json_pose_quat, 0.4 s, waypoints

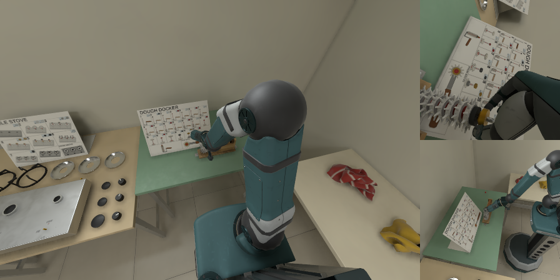R 547 111 185, 64 -37 -67, 50 86 1, 17, tips 15 22 124, 15 64 126, 6 43 74. Base. Head -10 50. Camera 16 160 778, 63 -11 -77, -17 -98 0
{"arm": {"position": [0.547, 0.111, 0.185], "rotation": [0.393, 0.239, 0.882, -0.103], "gripper": 0.017, "thumb": [0.015, 0.022, 0.124], "index": [0.015, 0.064, 0.126], "middle": [0.006, 0.043, 0.074]}, "base": [0.000, 0.000, 0.000], "head": [-0.174, 0.874]}

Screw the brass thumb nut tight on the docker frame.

{"arm": {"position": [0.550, 0.109, 0.187], "rotation": [0.109, 0.495, 0.860, -0.059], "gripper": 0.001, "thumb": [0.017, 0.039, 0.120], "index": [0.018, 0.049, 0.121], "middle": [0.006, 0.043, 0.071]}}
